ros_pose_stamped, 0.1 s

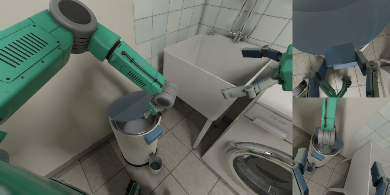R 423 -86 1100, 40 74 -55, 91 -27 31, 116. L 485 134 757, 21 32 -93, 85 -52 1, 59. Base. Camera 119 25 1275, 65 24 -73, 34 -94 0
right_pose: {position: {x: 0.4231, y: -0.0863, z: 1.1003}, orientation: {x: -0.658, y: -0.583, z: -0.447, w: 0.164}}
right_gripper: {position: 0.1160}
left_pose: {position: {x: 0.4848, y: 0.1344, z: 0.7565}, orientation: {x: -0.854, y: -0.482, z: -0.171, w: 0.090}}
left_gripper: {position: 0.0592}
base: {forward: 0.0000, left: 0.0000, turn_left: 0.000}

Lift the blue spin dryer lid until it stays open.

right_pose: {position: {x: 0.4231, y: -0.0861, z: 1.1001}, orientation: {x: -0.658, y: -0.583, z: -0.447, w: 0.163}}
left_pose: {position: {x: 0.4973, y: 0.1547, z: 0.8002}, orientation: {x: -0.853, y: -0.485, z: -0.168, w: 0.097}}
left_gripper: {position: 0.0540}
